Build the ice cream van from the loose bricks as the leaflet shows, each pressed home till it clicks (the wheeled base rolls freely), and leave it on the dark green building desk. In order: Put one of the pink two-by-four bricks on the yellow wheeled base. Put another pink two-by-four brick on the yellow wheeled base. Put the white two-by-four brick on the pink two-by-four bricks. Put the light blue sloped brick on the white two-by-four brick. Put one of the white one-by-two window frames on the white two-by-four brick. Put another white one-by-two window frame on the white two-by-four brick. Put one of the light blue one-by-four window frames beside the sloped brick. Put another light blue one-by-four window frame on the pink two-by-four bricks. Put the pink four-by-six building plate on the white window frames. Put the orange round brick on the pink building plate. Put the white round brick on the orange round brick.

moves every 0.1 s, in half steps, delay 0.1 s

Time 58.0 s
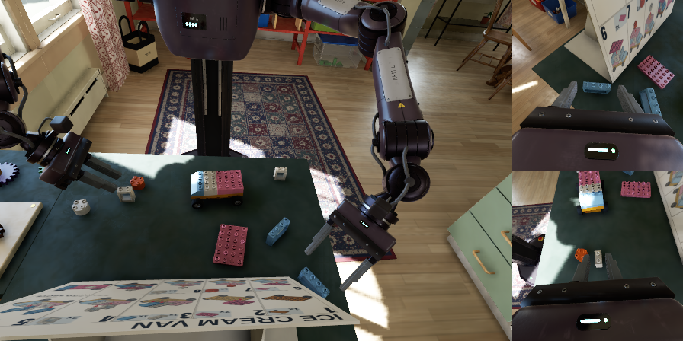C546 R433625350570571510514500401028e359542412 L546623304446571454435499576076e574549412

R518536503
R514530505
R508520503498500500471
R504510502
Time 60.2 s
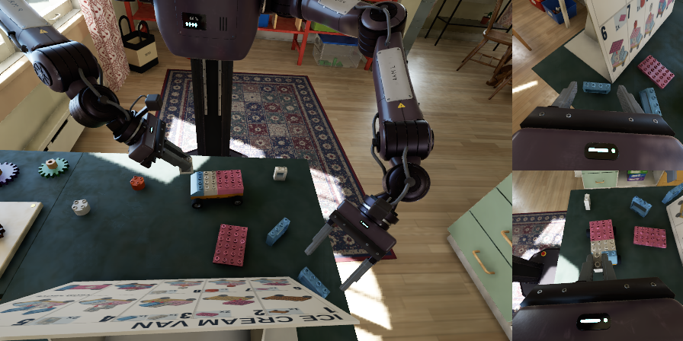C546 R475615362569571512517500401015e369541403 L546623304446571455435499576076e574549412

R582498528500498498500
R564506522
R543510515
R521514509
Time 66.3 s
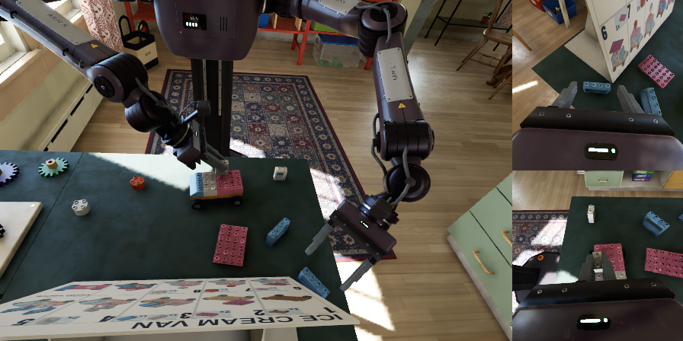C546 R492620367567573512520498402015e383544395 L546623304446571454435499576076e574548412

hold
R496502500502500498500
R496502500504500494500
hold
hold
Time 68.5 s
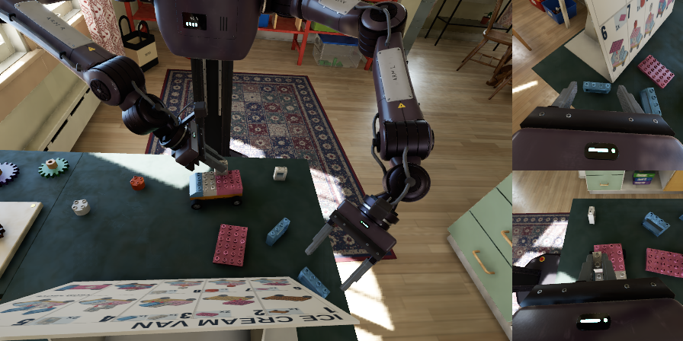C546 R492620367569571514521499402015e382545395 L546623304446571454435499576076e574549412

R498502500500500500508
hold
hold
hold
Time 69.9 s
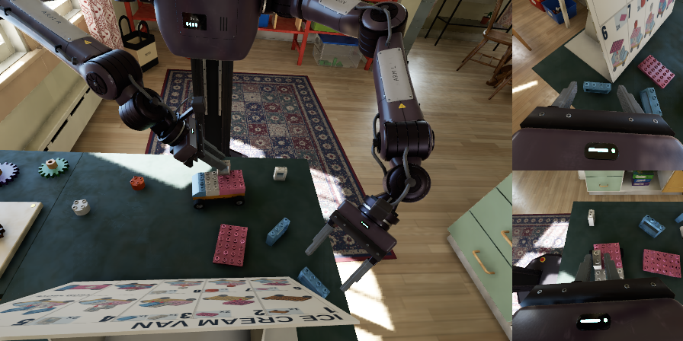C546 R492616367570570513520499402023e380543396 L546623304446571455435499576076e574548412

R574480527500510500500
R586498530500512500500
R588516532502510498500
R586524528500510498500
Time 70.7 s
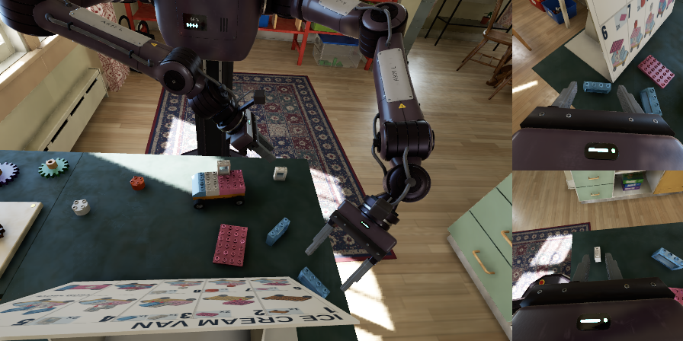C546 R523618377572570505507500400029e402548388 L546623304446571454435499576076e574549412

R510522503500504500500
R506516502
R502510504
R500504502
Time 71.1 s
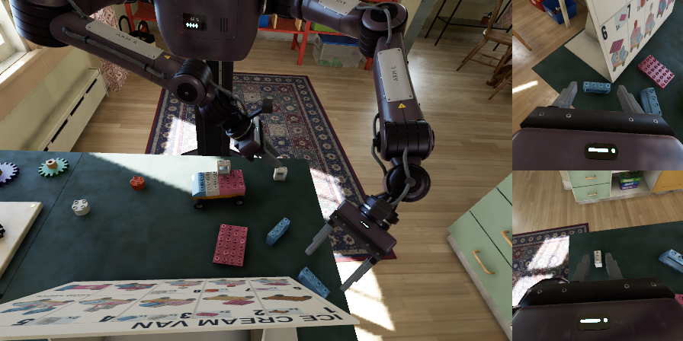C546 R527623378572570503504500400029e406551388 L546623304446571454435499576076e574549412

hold
hold
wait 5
R504514502
R510528501
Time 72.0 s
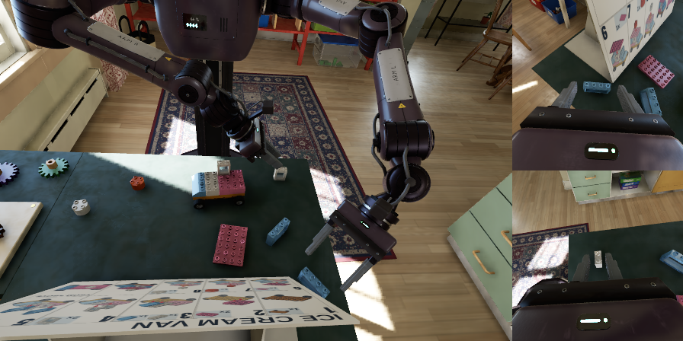C546 R528623378572569503504500400029e407552388 L546623304446571454435499576076e574549412

R514536503
R514538503
R510530501
R508520501500502500471
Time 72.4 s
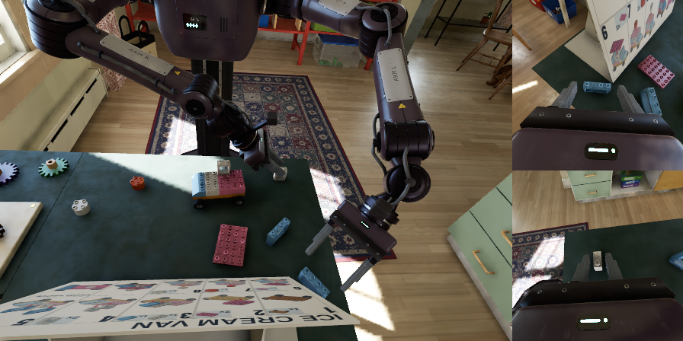C546 R531631378572570503504500400029e411556388 L546623304446571455435499576076e574549412

R504510502
R500506502
hold
hold
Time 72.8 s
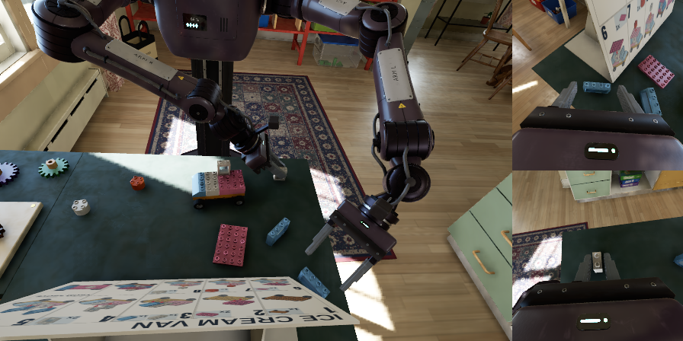C546 R532633378572570502503500400016e413558388 L546623304446571454435499576076e574549412

hold
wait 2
R496480500498498498500
R490458497
R469446484500496500500
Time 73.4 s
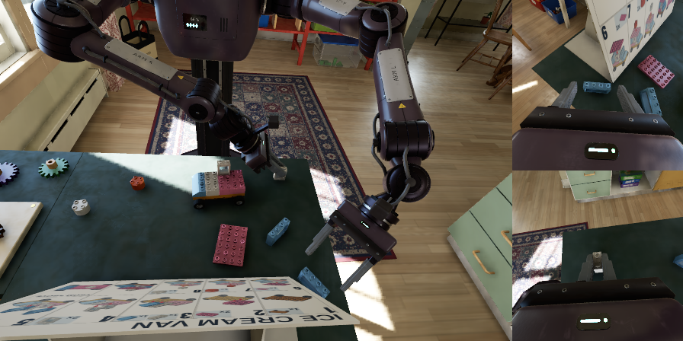C546 R532631378572569502504500400015e412557388 L546623304446571455435499576076e574549412

R446444472500492500500
R427450461500490500500
R419460453500490500500
R414470452500490500500
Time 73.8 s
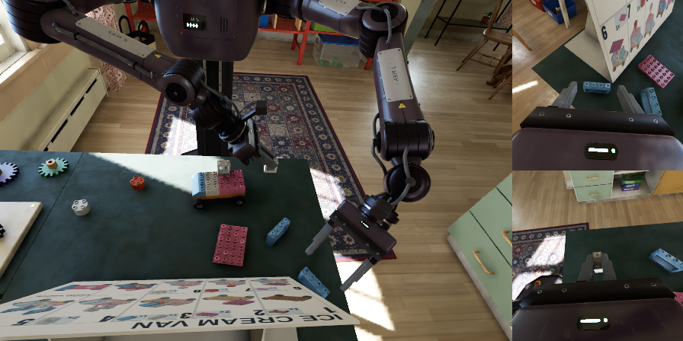C546 R521619372572569505508499400015e402549388 L546623304446571454435499576076e574549412

R414478452500490500500e455470515
R419486453500490500500e461472513
R427492459500492500500
R444502468500494500500
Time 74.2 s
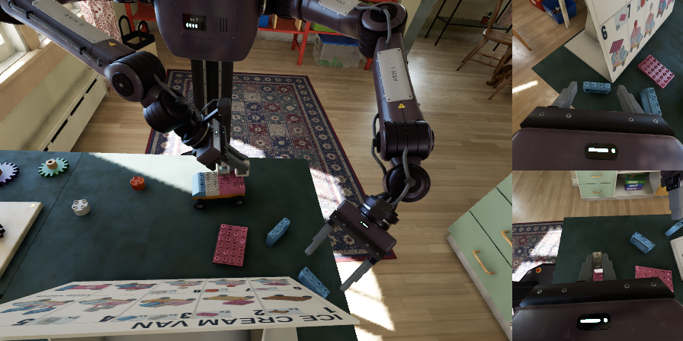C546 R503614361571569511516499401015e390543392 L546623304446571455435499576076e574549412

R460514479
R479516491500498500500
R494516498
R498512502
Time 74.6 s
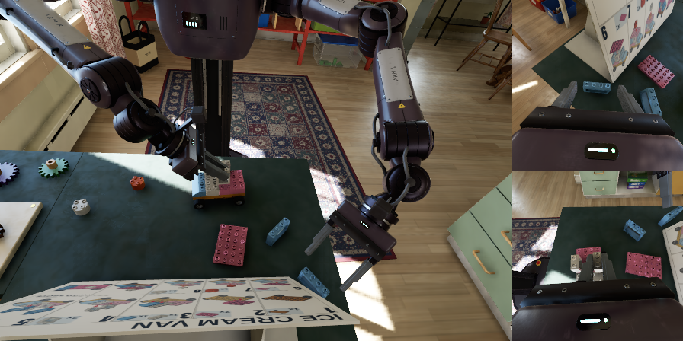C546 R494615355571569513519499402015e387543393 L546623304446571455435499576076e574548412

hold
hold
R498502502
hold
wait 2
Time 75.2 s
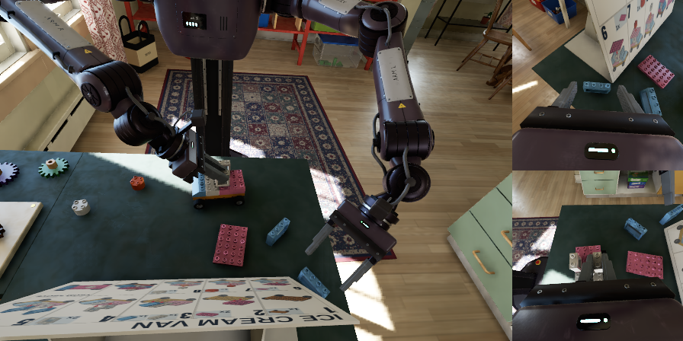C546 R494617355571569513519499402015e387544393 L546623304446571454435499576076e574548412

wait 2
R502502504
R506504504
R506506504
R504506502
R502504502
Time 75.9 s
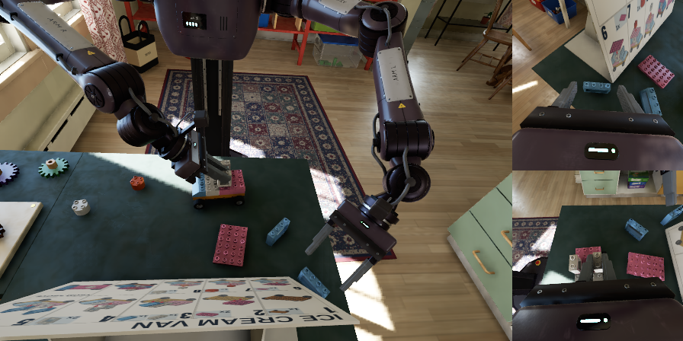C546 R495617356571569513519499402015e388544392 L546623304446571454435499576076e574548412

R500504502
R498504502
R498504502
R498504502
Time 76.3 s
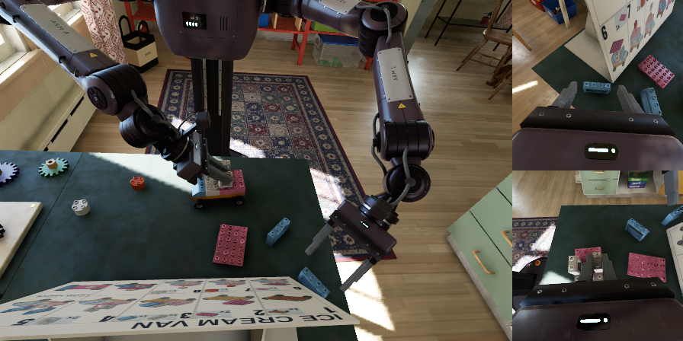C546 R496618356571569513519499402015e388544392 L546623304446571455435499576076e574548412

R498504502
R498504500
R498504500
R498504502
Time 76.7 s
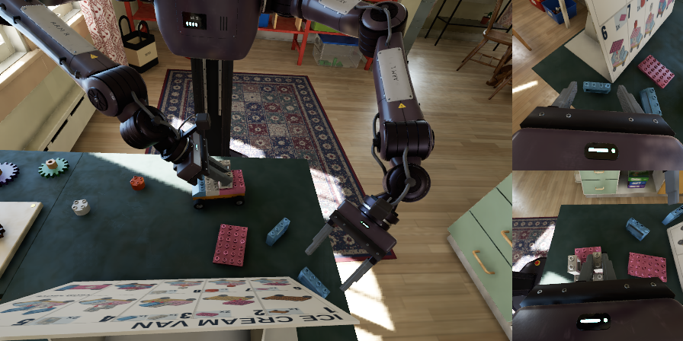C546 R496619356571569513519499402015e389545392 L546623304446571454435499576076e574548412

R498506502
R498510502
R498512502500500502500
R498516502
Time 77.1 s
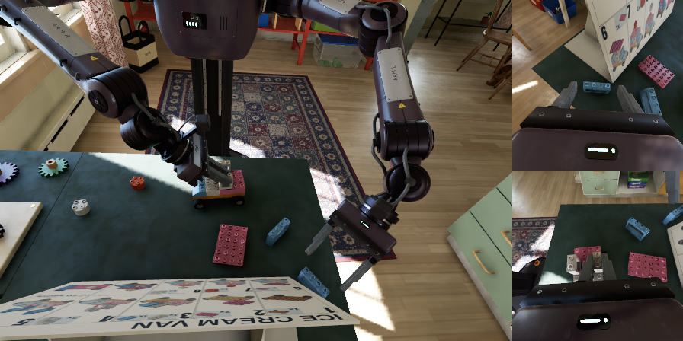C546 R496620356571569513519499402015e389545392 L546623304446571454435499576076e574548412

R498516502
R496516502
hold
R496510502
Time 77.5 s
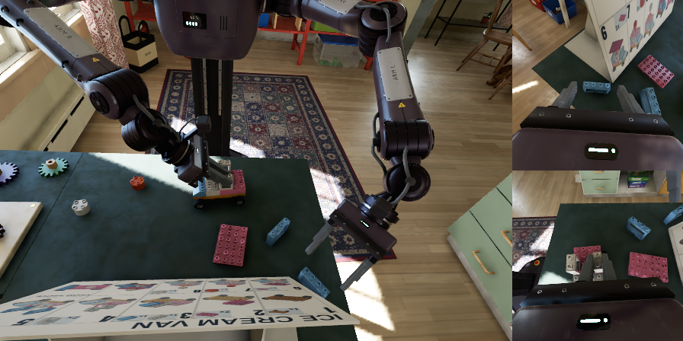C546 R496620356571569513519499402015e389546392 L546623305446571454435499576076e574548412

R496506502
R498504502500500500500
R498502502
hold
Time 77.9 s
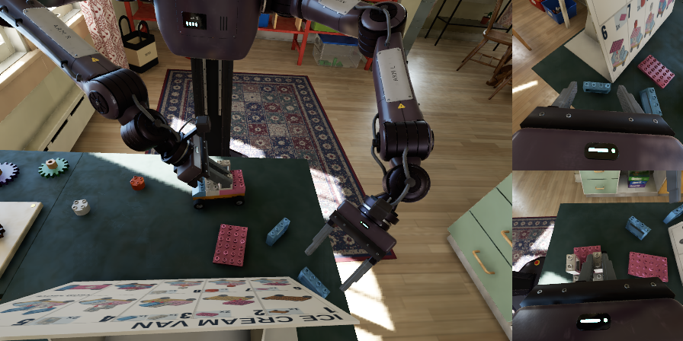C546 R496620356571569514519500402015e389546392 L546623304446571455435499576076e574549412

hold
hold
R498502502500500500510
R498502502500500500508
hold
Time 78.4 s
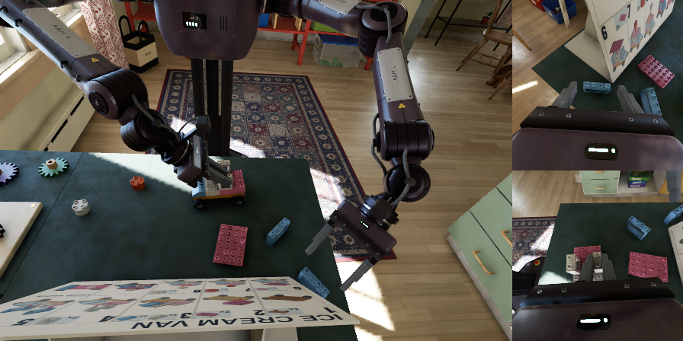C546 R496620356571569514519500402015e389545392 L546623304446571455435499576076e574548412

hold
hold
hold
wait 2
R492476501
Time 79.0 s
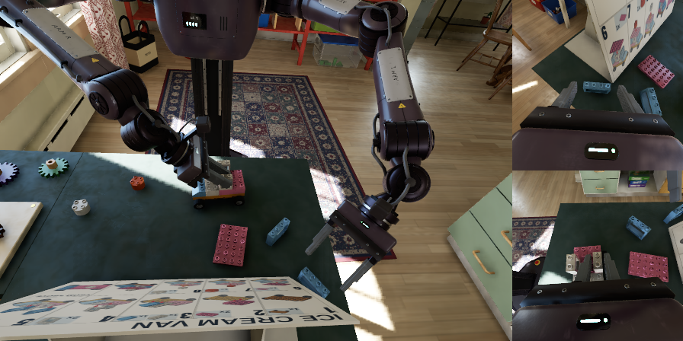C546 R496620356571569514519500402023e389546392 L546623304446571455435499576076e574548412

R492454499500502500500
R507454489500514500500
R527468482500526500540
R540482473500534500540
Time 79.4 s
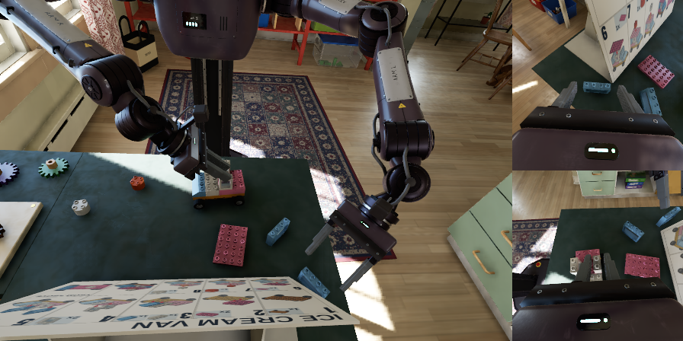C546 R496613354571569510515500401023e387542393 L546623304446571454435499576076e574548412

R548494469500536500540
R550502468500536500540
R548506469498538500540
R546510469498538500540
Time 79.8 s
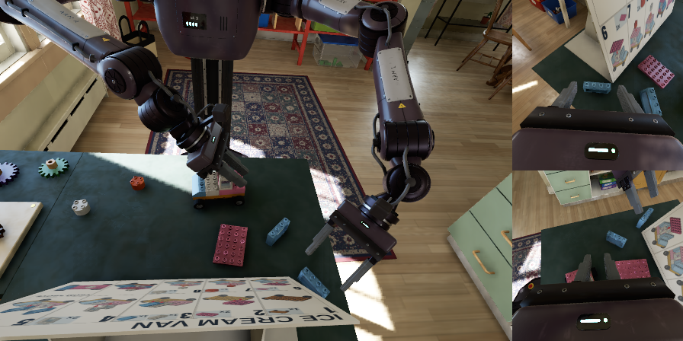C546 R506611348571570492488500401031e393544391 L546623304446571455435499576076e574548412

R544516469500536498531
R542520469500536498500
R540524471498538500500
R532530474498536500500
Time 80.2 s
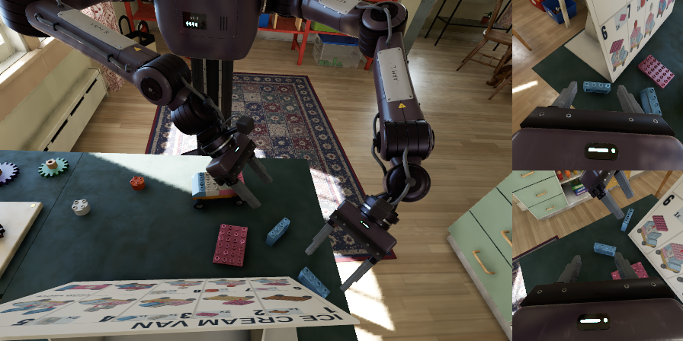C546 R517614340566569472461500408070e403548388 L546623304446571454435499576076e574548412

R525534478500532500500e552516496
R517530485500524500500e546510499
R509524489498518500500
R504516494498512500500
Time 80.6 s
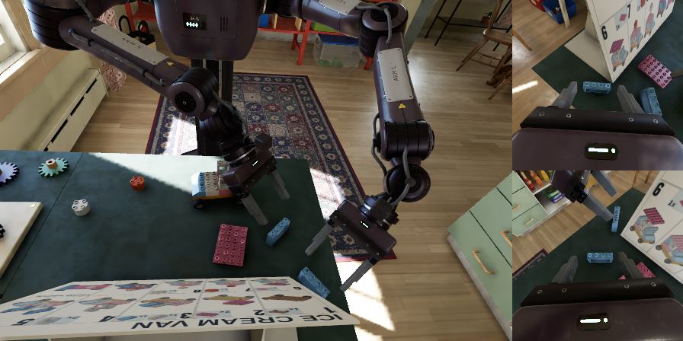C546 R523620335558570457440500420076e414552387 L546623304446571455435499576076e574549412

R500512498500508500500
hold
R498502500500502500500
hold
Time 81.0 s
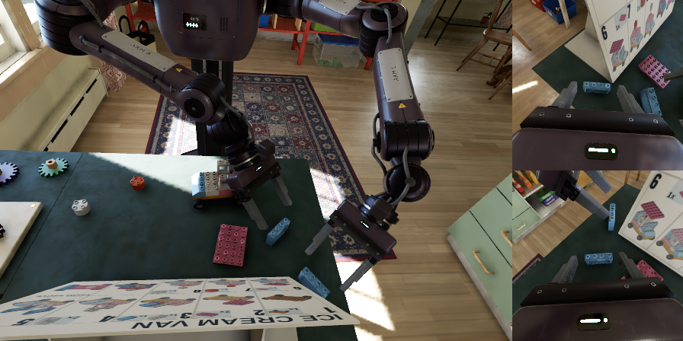C546 R524623334555570453435500424076e416554387 L546623304446571454435499576076e574548412

hold
R502516496
R507530491
R511536491
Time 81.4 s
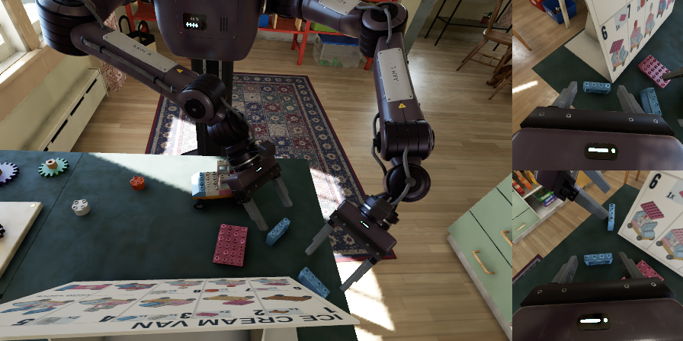C546 R525624333554570453435500424076e417555388 L546623304446571454435499576076e574548412

R511536491
R508530493
R506520496498500500460
R502510498498500500460
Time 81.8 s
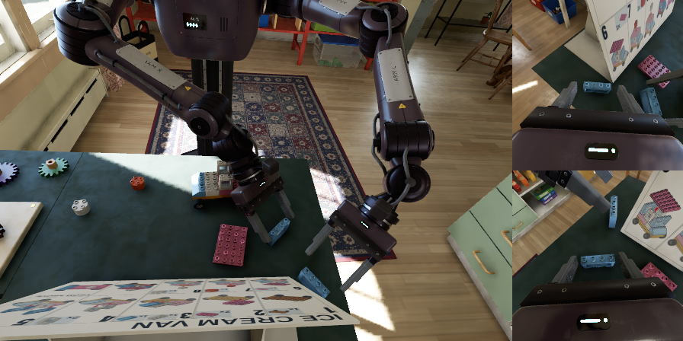C546 R527632331554570453435500424076e422559388 L546623304446571455435499576076e574549412

R500504500500500500460
R498502502
R498502502500500498460
R496502502500500500490
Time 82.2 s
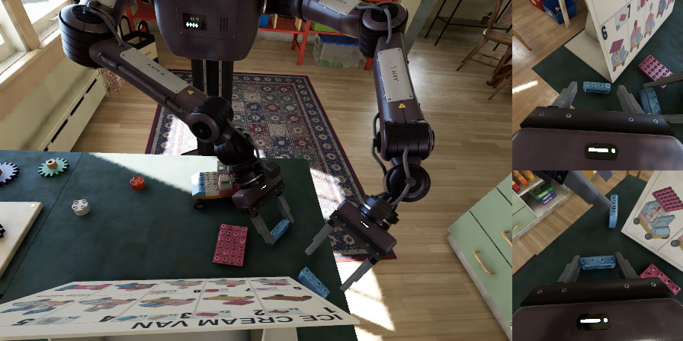C546 R528633330554570453435499424063e423560389 L546623304446571454435499576076e574548412

R496502502500500500490
R498502502500500500490
hold
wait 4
R498480502500498500500
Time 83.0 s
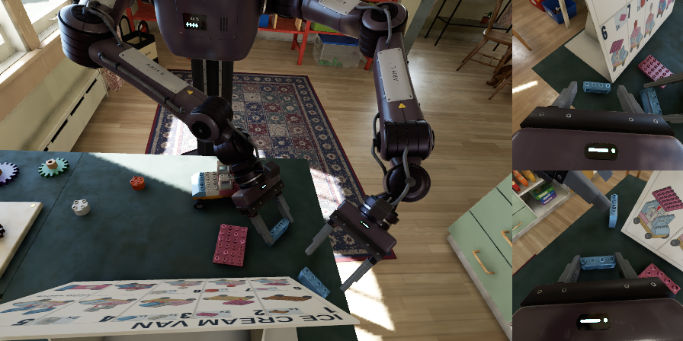C546 R528633330554569453435499424062e423560389 L546623304446571454435499576076e574549412

R494456506500492500500
R481436513500484500500
R468424524500474498500
R454420531500470498500
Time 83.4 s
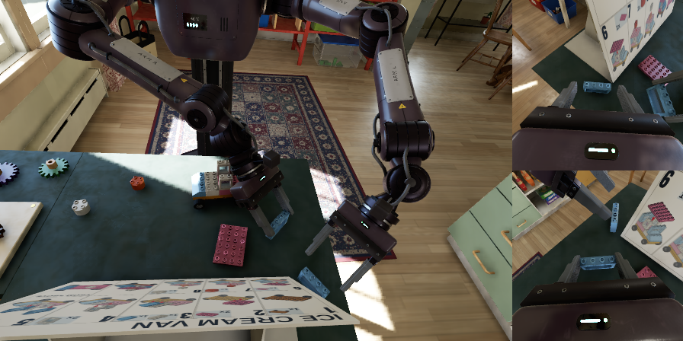C546 R526624332557570456440499420062e418555388 L546623304446571455435499576076e574548412

R446422538500468500500
R443426540500466500500
R439430542502466500500
R433436547502468500500
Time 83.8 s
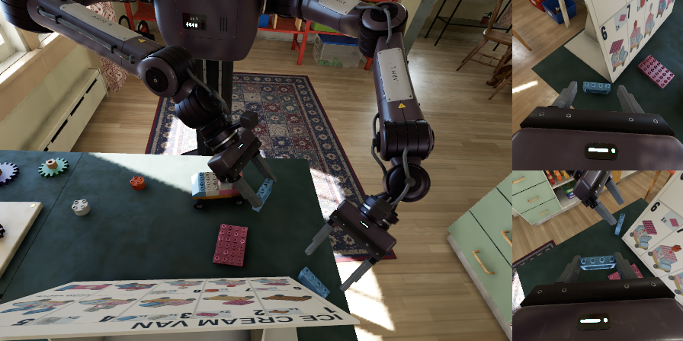C546 R515607339566569471460499408062e401544389 L546623304446571455435499576076e574549412

R427444551500468500500
R419462554500466500500
R417482554500466500500e432478535
R425520549502466500500
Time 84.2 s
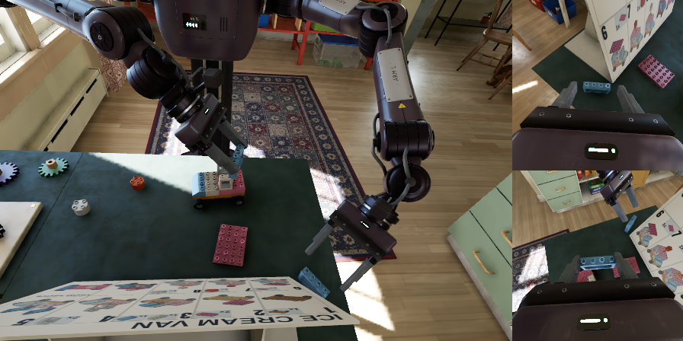C546 R499595350571569487484499401062e383538395 L546623304446571455435499576076e574549412

R439556542502468500500
R460576529500470500500
R479576517500474500500
R491562511500480500500
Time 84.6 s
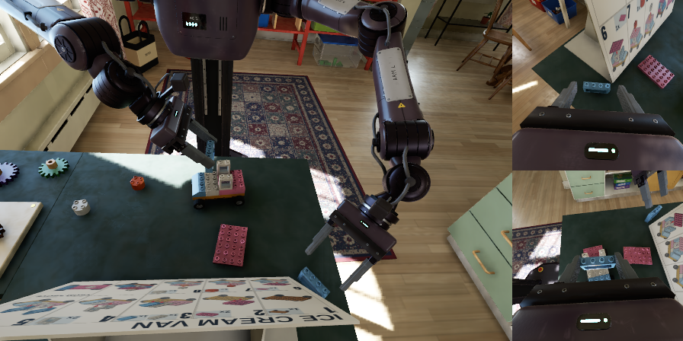C546 R486605358572569505508499400062e375540399 L546623304446571454435499576076e574549412

R494548506500486500500
R496532504
R498520502
R498510500
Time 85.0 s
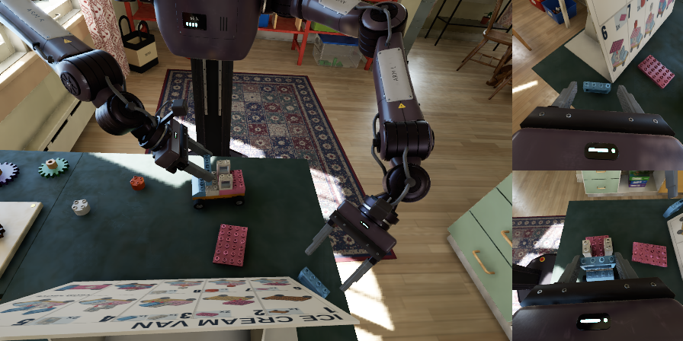C546 R485615360571569514519500402062e378544397 L546623304446571455435499576076e574548412

R498506502
hold
hold
hold
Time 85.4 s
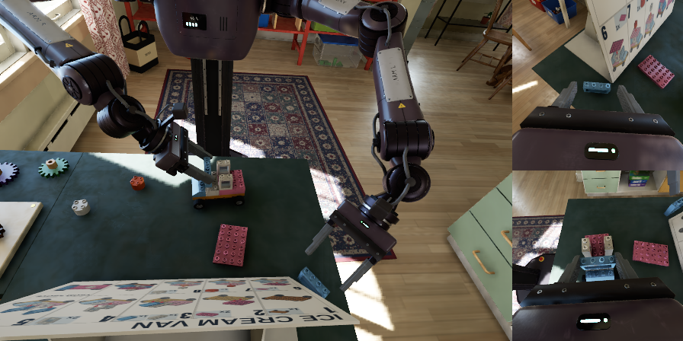C546 R485617360571569513519500402062e378544397 L546623304446571454435499576076e574548412

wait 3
R500504500500498500500
R500510500
R498510500498498500500
R498506502
R498502502500500500500
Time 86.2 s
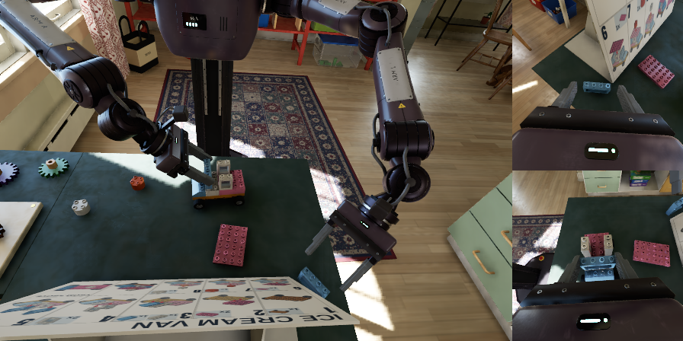C546 R485618359571569514520499402062e379545396 L546623304446571455435499576076e574548412

R498504502
hold
R500504502
R500504502
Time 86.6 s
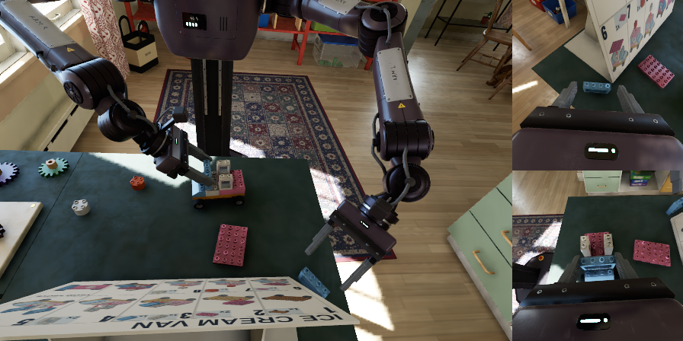C546 R485619359571569514520500402062e379545396 L546623304446571455435499576076e574548412

R498506502
R498510502
R498516502
R498522502500500504500
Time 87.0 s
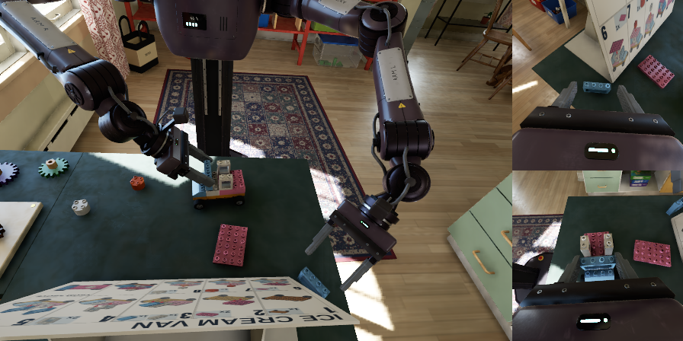C546 R485619359571569514520499402062e379545396 L546623304446571454435499576076e574548412

R498526502
R496522502
R494520500
R494514500
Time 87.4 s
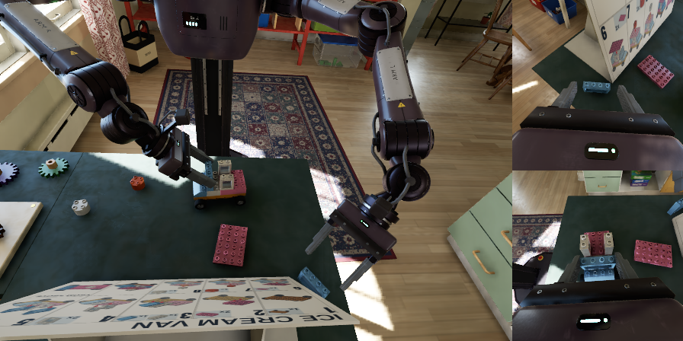C546 R486620359571569514520499402062e380546396 L546623305446571454435500576076e574549412

R494508500500500502500
R496504502500500500500
R498502502
hold
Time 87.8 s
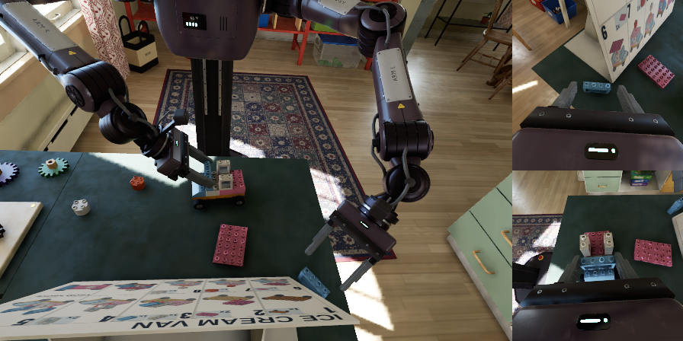C546 R485620359571569514520499402062e379546396 L546623304446571455435499576076e574549412

hold
hold
hold
R498502502500500500510
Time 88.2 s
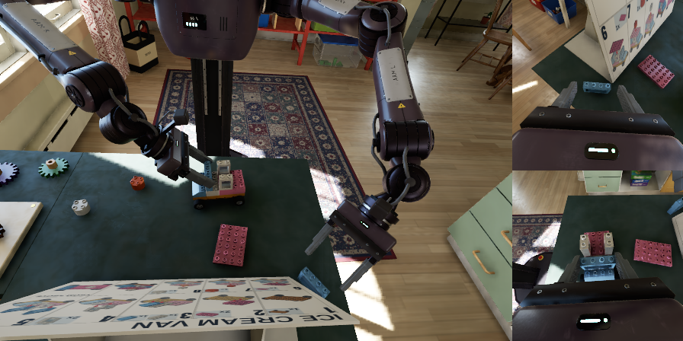C546 R485620359571569514520499402062e379546396 L546623304446571455435499576076e574548412

R498502502500500500508
hold
hold
hold
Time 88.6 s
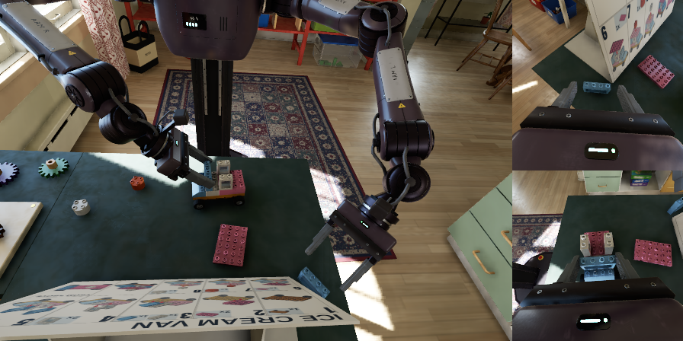C546 R485620359571569514520499402070e379546396 L546623304446571454435499576076e574548412

hold
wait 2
R494480500
R490460499500502500500
R492464499500512500500
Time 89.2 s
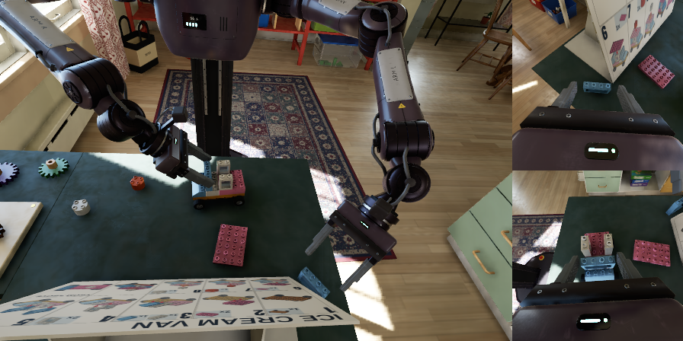C546 R484617359571569514520500402070e379545396 L546623304446571455435499576076e574548412

R496478498500524500460
R500486496500530500460
R500492494500532502460
R502494496500532502500e487494509
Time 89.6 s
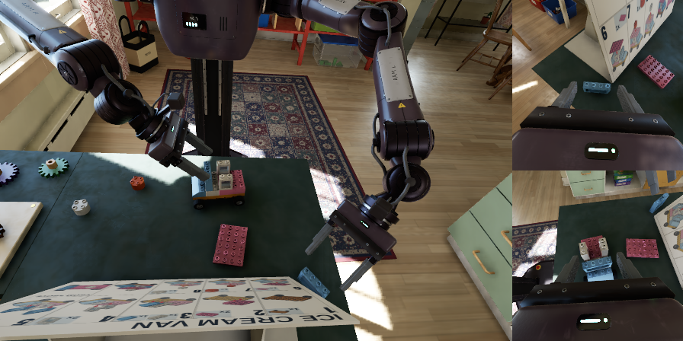C546 R484612358572570501502500400070e374544400 L546623304446571454435499576076e574548412

R504494498500532500500
R504498498500528500460
R502500498500524502460
R502504498500520502469
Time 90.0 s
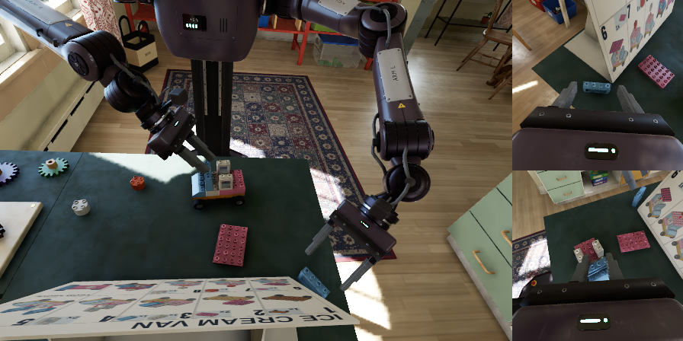C546 R485611357570570485479500402030e371544401 L546623304446571454435499576076e575549412

R502504498500514500500
R500504500500508500500
R498502500500506500500
R498502502
